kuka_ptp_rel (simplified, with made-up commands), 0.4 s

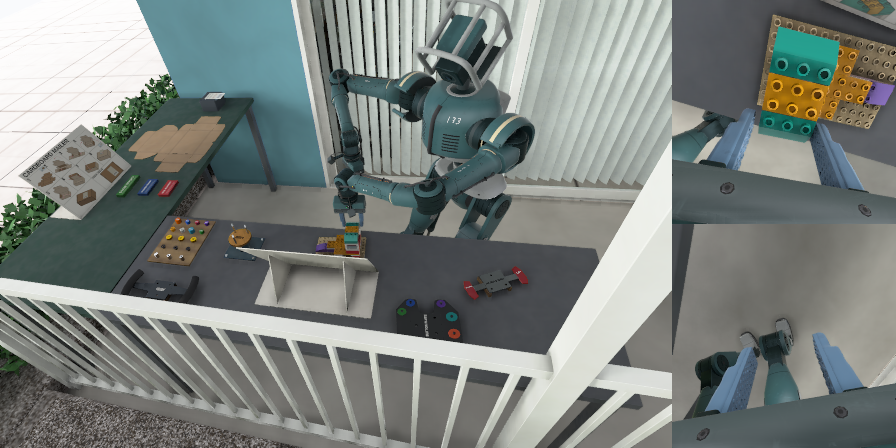R joints 98 66 -117 131 -101 73 75, 327 -251 118, 0 0 -100, -15 -99 0, 56. L joints 85 2 -97 72 88 -82 -59, 470 -55 122, -2 0 -100, 77 -64 -2, 55. Torso joints 410. Base. Camera 941 820 1129, -29 -64 -71, -84 53 -13

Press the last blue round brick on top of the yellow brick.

L: PTP_REL {A1 2.40, A2 1.84, A3 1.95, A4 3.64, A5 1.02, A6 -2.21, A7 3.54}
